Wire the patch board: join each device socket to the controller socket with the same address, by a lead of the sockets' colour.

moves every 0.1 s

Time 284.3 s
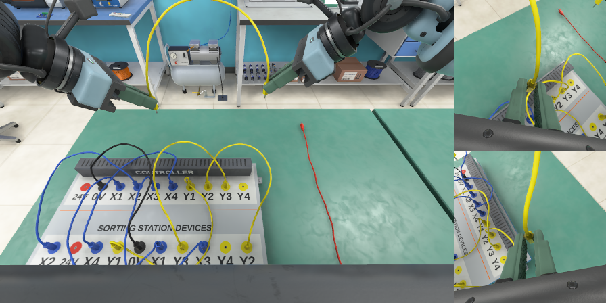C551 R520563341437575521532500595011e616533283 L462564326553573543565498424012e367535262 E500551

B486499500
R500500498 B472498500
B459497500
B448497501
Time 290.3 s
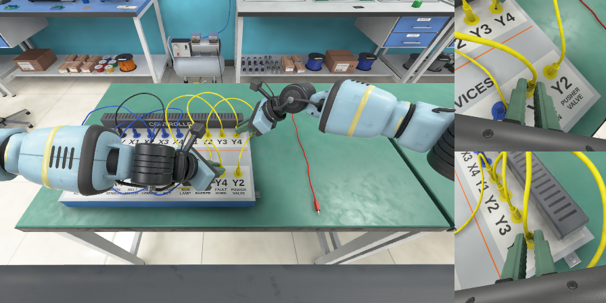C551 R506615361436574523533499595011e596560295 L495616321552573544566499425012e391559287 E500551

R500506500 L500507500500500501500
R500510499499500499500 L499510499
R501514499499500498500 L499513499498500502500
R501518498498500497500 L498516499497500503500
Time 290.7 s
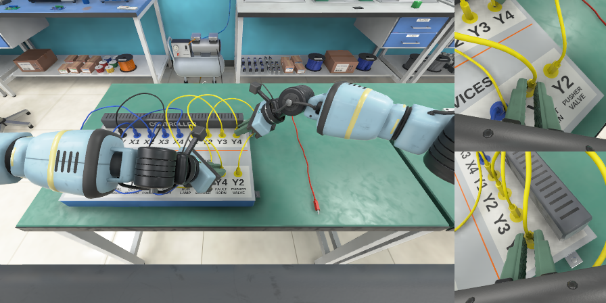C551 R506617361436573523533499594011e596562296 L495618321552573545566500425012e392561287 E500551

R502521497 L498518499
R502525497497500497500 L498522499497499503500e505505503
R502528496496499496500 L497524499495499504500e506504504
R502529496495499495500 L497525499
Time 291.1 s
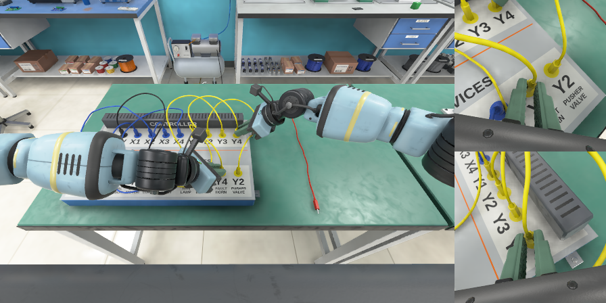C550 R506618362435572524533498594011e596563297 L495618322552572547566502425012e392562288 E500551

R502530496 L497527499
R502528496
R502527496
R502527496495499494500
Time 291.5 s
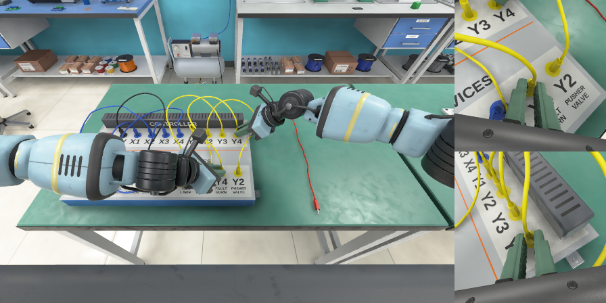C550 R506619362435572524533498594011e596564296 L495619322551572547566501425012e392562288 E500551

hold
hold
R502526496
R502523497496499495500e494500503 L498519499
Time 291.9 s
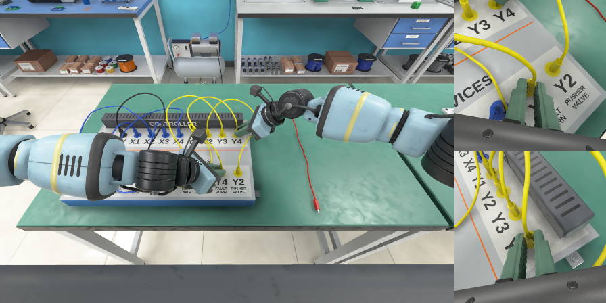C550 R506619362435572524533498594011e596563296 L495619322551572546566501425012e392562288 E500551

R502519497 L498515499495500503500
R501513499497499497500 L499510499496500502500
R501507499498499498500 L499506500497500501500
R501503500499500498500 L499502500498500501500
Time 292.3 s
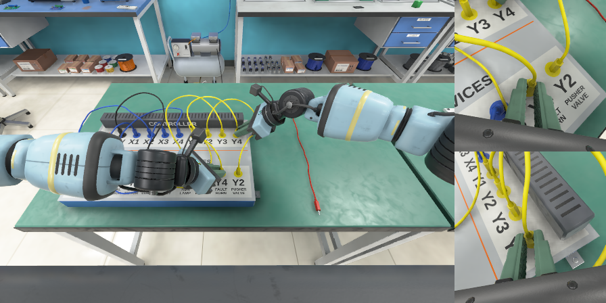C551 R506618360435573523533499595011e596562295 L495619321552573545566500425012e391562286 E500551

R501500501499500499500 L500500500499500500500
L500499500
hold
hold
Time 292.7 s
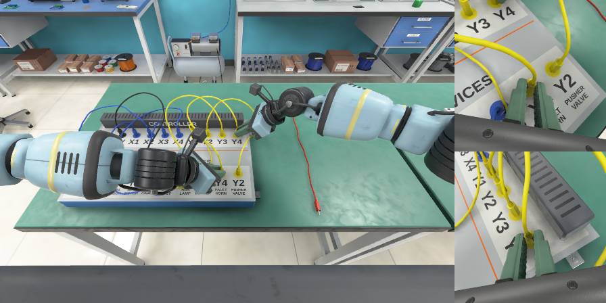C551 R506618360436573522532500595011e596561295 L495619320552573544566499425012e392562286 E500551

L500500500
hold
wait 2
R501499501501500500510 L500500500500500500510
hold
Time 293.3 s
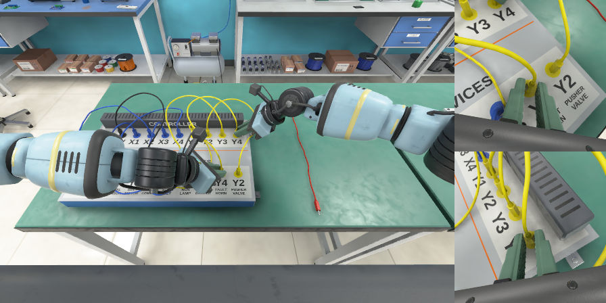C551 R506618361436573523532499595021e596562295 L495618321552573545566499425021e392562287 E500551

hold
R500503499
R500500499 L499500498
R503494499 L497493497
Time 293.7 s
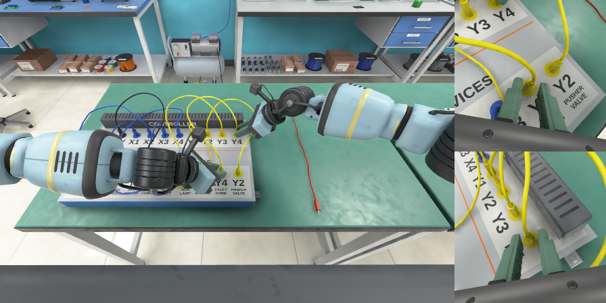C551 R506617360436573523532499595021e596561295 L495618320552573544566499425022e392561286 E500551

R508484498 L493483495
R513472495 L490472491
R516464495501499498500 L490464488498499500500e488475495
R515461500503495495500 L495462486494497502500e496469501
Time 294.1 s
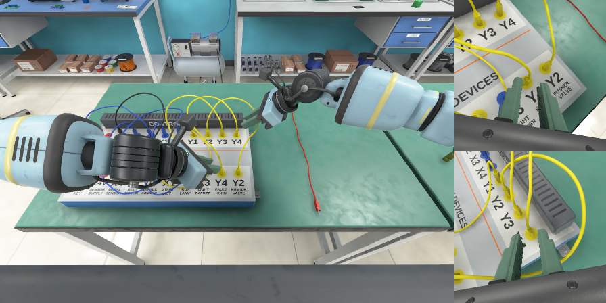C551 R512604359437574523531497595021e602555293 L491605316551574544567498426022e387554284 E500551

R513463505506491491500 L500464485490495504503e507467507
R511469508508488489500 L505470485488495505500e514470510
R509474509508487488500 L508474487488495505500e517473510
R507475510508488487500 L510476488487494505500
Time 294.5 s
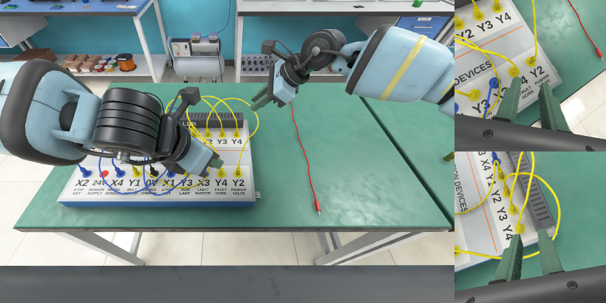C551 R517590362446581522512482598021e601545294 L493591310542584534573491432025e392541288 E500551

R506477511509488488500 L510478488487494505500
R506479511509488488500 L510480487487494505500
R506479511509488488500 L511480488487494506500
R505479511508488488500 L511480488487494506500
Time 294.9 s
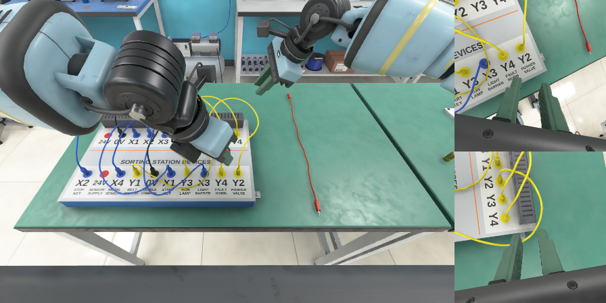C551 R519580367457587525489468594021e596538296 L498582305532593520580485442025e401532292 E500551

R506479512508488487500 L511480488488494505500
R506478512509487487500 L511480488487493505500
R505479511509488488500 L510479488487494505500
R506480511508489489500 L510480488488495505500
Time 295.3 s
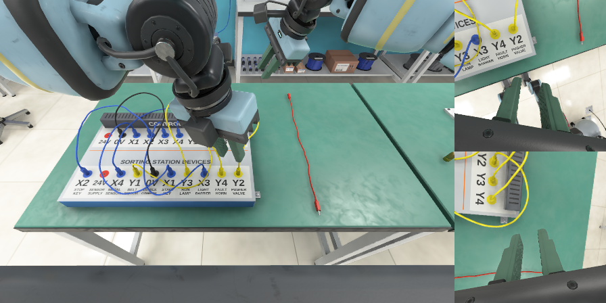C551 R522571372468590529466460585021e590531297 L502572299524597504586481453025e411526294 E500551

R504482510507490490500 L509483489490495504500
R503488507505493493500 L507488492493496503500
R502493504503496496500 L504493496496498502500
L502497499498499500500
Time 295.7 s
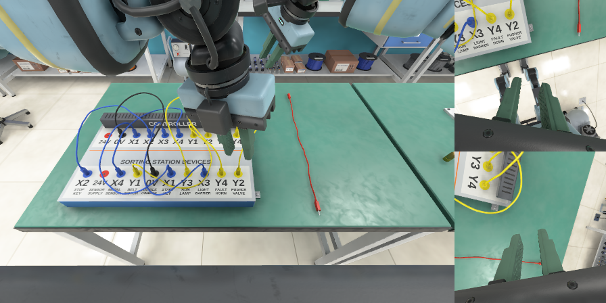C551 R523566374474591533455459579021e586528297 L505568297520598496589480459025e417522295 E500551

L500500500
hold
hold
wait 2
R500501500 L500501501
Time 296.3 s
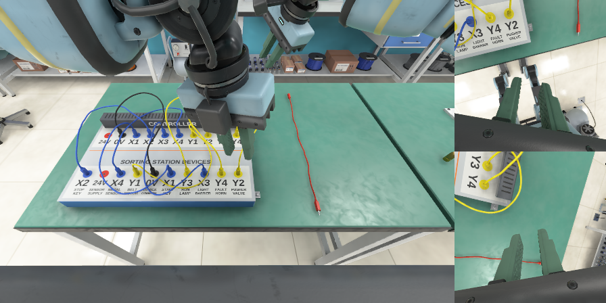C551 R523566375474591533455458579021e586528297 L505568297521598496589480459025e417522295 E500551

hold
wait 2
B501499500
B504495500
B509489500
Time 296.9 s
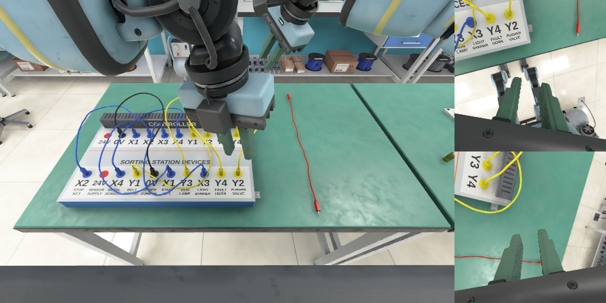C551 R523566375474591533455458579021e587528298 L505568297521598496589480459025e417523295 E500551

L502501501 B514482500
R502502502500500500500 B519476500
B523472500
B525469501
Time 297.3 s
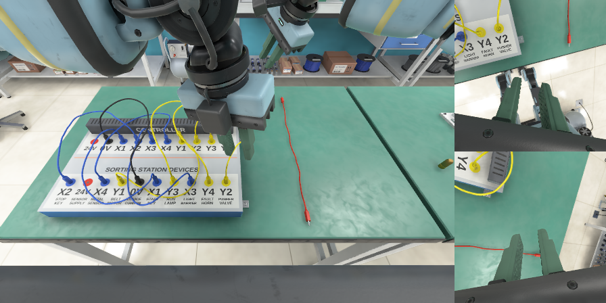C551 R523566375474591533455458579021e586528298 L505568297521598496589480459025e417523295 E500551

B526467501
B527466500
R501500500 B527466500
B525469500
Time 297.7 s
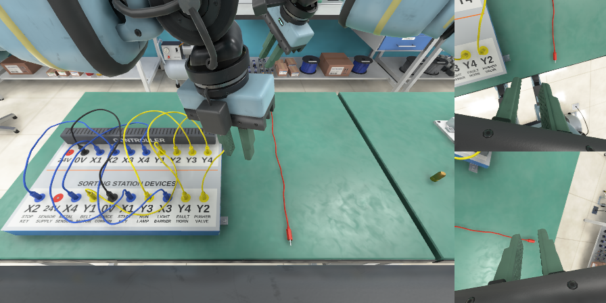C551 R523566375474591533455458579021e588528299 L505568297521598496589480459025e418523296 E500551

B522472501
B518478500
B513483500
B508489500
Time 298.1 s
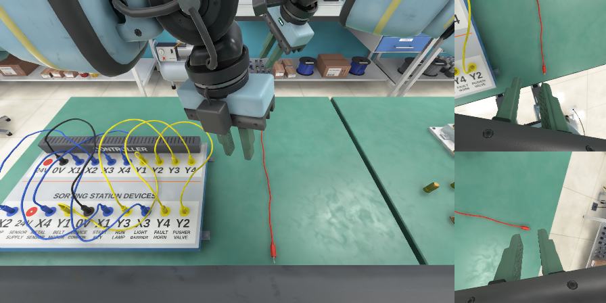C551 R523566374474591533455458579021e586528297 L505568297520598496589480459025e416523295 E500551

hold
hold
hold
hold
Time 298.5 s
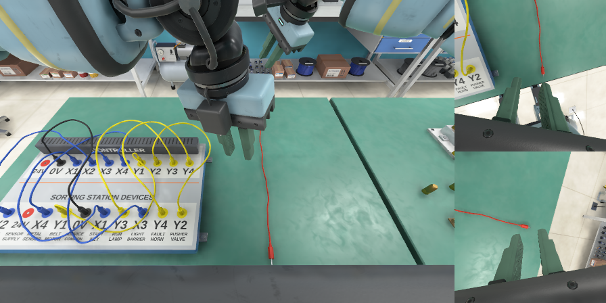C551 R523566375474591533455458579021e586528298 L505568297520598496589480459025e417523295 E500551

hold
hold
hold
hold
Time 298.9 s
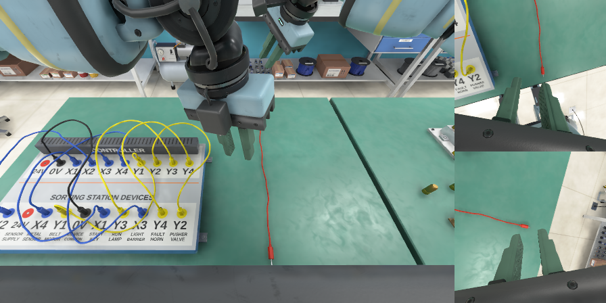C551 R523566375474591533455458579021e586528297 L505568297520598496589480459025e416523295 E500551

R501502502501498498500 L502502498498499501500
R502505504503496496500 L505505496496498502500
R504511508505493493500 L508510492493497503500
R505514511507490491500 L511513489490495504500
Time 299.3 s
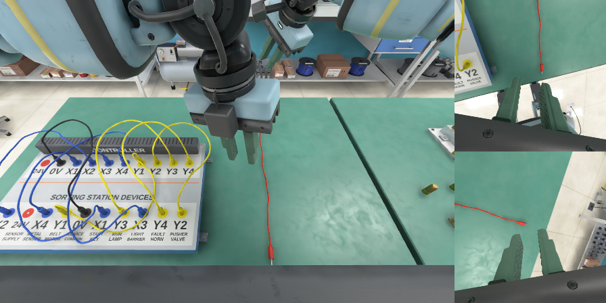C551 R524568376477591535447458574021e586528298 L507570295518598491591480463025e420524296 E500551

R505516513508489489500 L513516487488494505500
R505516514508488488500 L514516486488494505500
R506516514508488487500 L514516486488494505500
R506516514509488488500 L514516486488494505500
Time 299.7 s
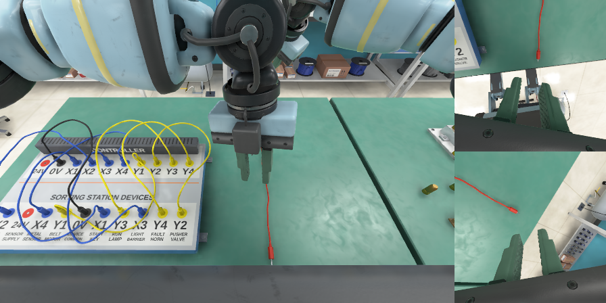C551 R526575382486589543429461558021e583531299 L513577289512596474595481475025e429528299 E500551

R505517514509488488500 L515516486487494505500
R505517514509488488500 L515517486487494505500
R505518514509487488500 L514518487488494505500
R505521513509487488500 L513520487488493505500
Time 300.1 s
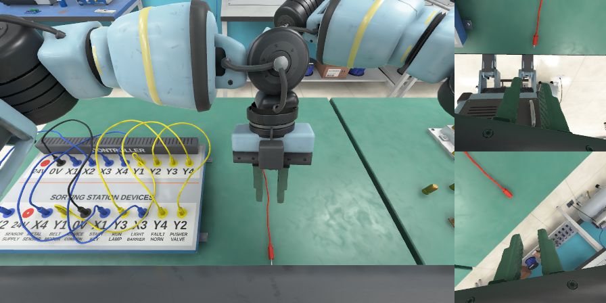C551 R528583389493584553413469538021e582534300 L519584283508590457598485487025e437535301 E500551

R504525511509488488500 L512524488487493505500
R504528510509488488500 L511528489487494504500
R503533509508488488500 L510533492488494504500
R502539507508489489500 L508538493489494505500
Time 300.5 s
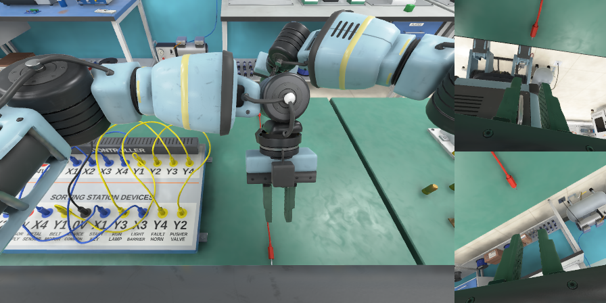C551 R530595393497578563403482517021e582540301 L524596278507581441600491499025e443547301 E500551

R500543505507490490500 L505542496490495505500
R500544502506491491500 L503544499491496504500
R499543500506492492500 L501544500492496503500
R499541499505493493500 L500542500493496502500
